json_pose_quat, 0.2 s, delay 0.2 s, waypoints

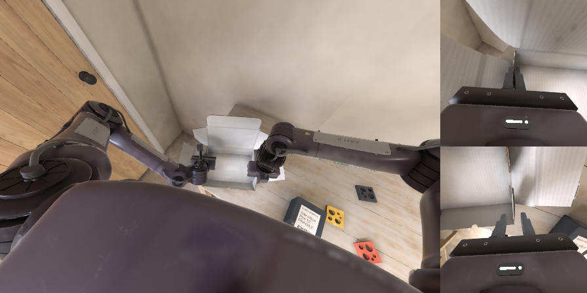R 364 -59 884, 0 -1 -100, 25 -97 1, 30. L 418 206 826, 71 19 -68, 26 -97 0, 2. Base. Camera 117 24 1500, 48 17 -86, 34 -94 0
{"right": {"position": [0.364, -0.059, 0.884], "rotation": [0.004, 0.992, 0.128, 0.000], "gripper": 0.030}, "left": {"position": [0.418, 0.206, 0.826], "rotation": [0.052, -0.908, -0.119, -0.399], "gripper": 0.002}, "base": [0.000, 0.000, 0.000]}

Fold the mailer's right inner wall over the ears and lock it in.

{"right": {"position": [0.370, -0.057, 0.848], "rotation": [0.008, 0.992, 0.129, -0.018], "gripper": 0.016}, "left": {"position": [0.418, 0.206, 0.824], "rotation": [0.051, -0.908, -0.117, -0.398], "gripper": 0.000}, "base": [0.000, 0.001, 0.001]}
